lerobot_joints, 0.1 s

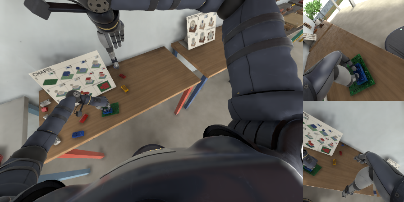R joints 111 18 -83 110 -104 97 -90, 465 11 471, 0 0 -100, 100 0 0, 96, tips 15 -12 123, 21 106 124, 4 106 125, -13 107 122, -28 104 102. L joints 35 35 -45 71 85 -71 -81, 507 197 40, 2 -1 -100, 6 100 -1, 2, tips 15 -32 124, 17 -55 122, 6 -44 69, -10 -40 61, -21 -39 55. Torso joints 811. Base. Head -17 60. Camera 107 -22 706, 48 -15 -86, -29 -96 0
{"right_j1.pos": 110.6, "right_j2.pos": 18.4, "right_j3.pos": -83.2, "right_j4.pos": 109.8, "right_j5.pos": -104.1, "right_j6.pos": 96.6, "right_j7.pos": -90.3, "right_grip.pos": 100, "right_thumb_x.pos": 14.9, "right_thumb_y.pos": -12.0, "right_thumb_z.pos": 123.1, "right_index_x.pos": 21.1, "right_index_y.pos": 105.6, "right_index_z.pos": 124.2, "right_middle_x.pos": 3.9, "right_middle_y.pos": 106.3, "right_middle_z.pos": 125.3, "right_ring_x.pos": -12.6, "right_ring_y.pos": 106.7, "right_ring_z.pos": 121.6, "right_little_x.pos": -28.2, "right_little_y.pos": 104.3, "right_little_z.pos": 102.2, "left_j1.pos": 34.6, "left_j2.pos": 34.8, "left_j3.pos": -44.7, "left_j4.pos": 71.3, "left_j5.pos": 85.2, "left_j6.pos": -71.5, "left_j7.pos": -81.1, "left_grip.pos": 2, "left_thumb_x.pos": 15.4, "left_thumb_y.pos": -31.8, "left_thumb_z.pos": 123.7, "left_index_x.pos": 16.8, "left_index_y.pos": -54.8, "left_index_z.pos": 121.7, "left_middle_x.pos": 6.4, "left_middle_y.pos": -43.7, "left_middle_z.pos": 69.0, "left_ring_x.pos": -9.6, "left_ring_y.pos": -39.9, "left_ring_z.pos": 60.9, "left_little_x.pos": -21.0, "left_little_y.pos": -39.4, "left_little_z.pos": 54.7, "t1.pos": 811.5, "forward.pos": 0.0, "left.pos": 0.0, "turn_left.pos": 0.0, "pan.pos": -17.1, "tilt.pos": 60.1}

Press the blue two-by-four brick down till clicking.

{"right_j1.pos": 110.7, "right_j2.pos": 18.2, "right_j3.pos": -83.1, "right_j4.pos": 109.3, "right_j5.pos": -104.0, "right_j6.pos": 96.6, "right_j7.pos": -90.6, "right_grip.pos": 100, "right_thumb_x.pos": 14.9, "right_thumb_y.pos": -12.0, "right_thumb_z.pos": 123.1, "right_index_x.pos": 21.1, "right_index_y.pos": 105.6, "right_index_z.pos": 124.3, "right_middle_x.pos": 3.9, "right_middle_y.pos": 106.3, "right_middle_z.pos": 125.3, "right_ring_x.pos": -12.6, "right_ring_y.pos": 106.7, "right_ring_z.pos": 121.6, "right_little_x.pos": -28.2, "right_little_y.pos": 104.3, "right_little_z.pos": 102.2, "left_j1.pos": 34.5, "left_j2.pos": 35.6, "left_j3.pos": -44.6, "left_j4.pos": 72.4, "left_j5.pos": 84.9, "left_j6.pos": -72.3, "left_j7.pos": -79.9, "left_grip.pos": 0, "left_thumb_x.pos": 15.4, "left_thumb_y.pos": -33.8, "left_thumb_z.pos": 123.7, "left_index_x.pos": 15.8, "left_index_y.pos": -60.8, "left_index_z.pos": 124.7, "left_middle_x.pos": 6.4, "left_middle_y.pos": -43.7, "left_middle_z.pos": 71.1, "left_ring_x.pos": -9.6, "left_ring_y.pos": -39.9, "left_ring_z.pos": 62.9, "left_little_x.pos": -21.0, "left_little_y.pos": -39.4, "left_little_z.pos": 56.7, "t1.pos": 810.4, "forward.pos": 0.1, "left.pos": 0.0, "turn_left.pos": 0.0, "pan.pos": -17.0, "tilt.pos": 60.1}
